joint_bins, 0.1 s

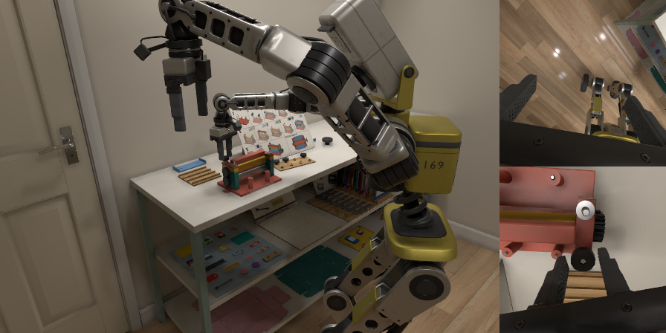R joints 92 29 -88 53 -90 93 -136, 591 -250 139, 0 0 -100, 34 94 0, 38. L joints -33 147 49 58 130 -111 16, 458 316 442, 0 0 -100, 0 -100 0, 110. Torso joints 370. Base. Camera 157 985 622, 24 -89 -38, -97 -25 -5

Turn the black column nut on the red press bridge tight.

128 129 128 129 128 128 156 39 128 128 128 128 128 128 128 255 128 128 128 128
